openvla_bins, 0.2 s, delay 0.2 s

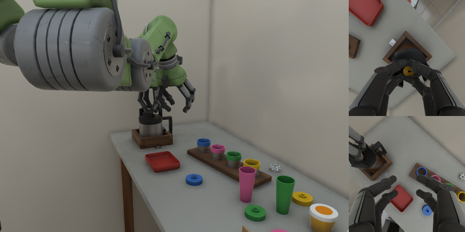R 13 -37 945, 21 77 60, 92 5 -39, 42, tips 18 -29 147, 18 29 147, -18 29 147, -18 -29 147. L -90 -24 1117, 0 96 27, -89 -12 45, 0, tips 19 6 147, 18 -4 146, -18 -8 148, -18 0 144. Base. Camera 1258, 0 -96 -27

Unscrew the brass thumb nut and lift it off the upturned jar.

128 128 128 128 128 128 84 128 128 128 128 128 128 128 128 128 128 128 128 128 128 128 128 45 105 1 128 128 128 128 128 128 128 128 128 128 128 128 128 128 128
